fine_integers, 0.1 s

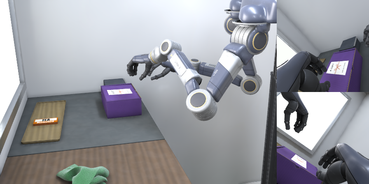R 491 -164 137, 76 32 -57, 53 22 82, 12, tips 15 33 124, 21 60 125, 4 60 125, -12 61 121, -28 63 109. L 529 17 191, 36 -20 -91, -79 46 -41, 25, tips 15 -27 124, 21 -66 126, 4 -66 125, -13 -67 122, -27 -69 109. Base. Camera 271 1506 610, 16 -94 -31, -99 -16 -3
49132,-16364,13740,13300,20038,10511,1186,1543,3347,12444,2113,6041,12518,404,6025,12503,-1196,6107,12111,-2780,6268,10944,52918,1692,19053,-14416,24934,-5249,2451,1463,-2682,12407,2113,-6622,12580,421,-6644,12529,-1262,-6720,12150,-2744,-6875,10902,0,0,0

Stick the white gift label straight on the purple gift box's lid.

49167,-16384,13709,13316,20039,10519,1188,1535,3374,12389,2141,6038,12525,406,6031,12501,-1194,6113,12108,-2778,6202,10943,52684,2103,19197,-14527,24715,-5419,2441,1473,-2742,12410,2116,-6616,12582,383,-6642,12528,-1265,-6716,12153,-2748,-6859,10900,-6,-1,0
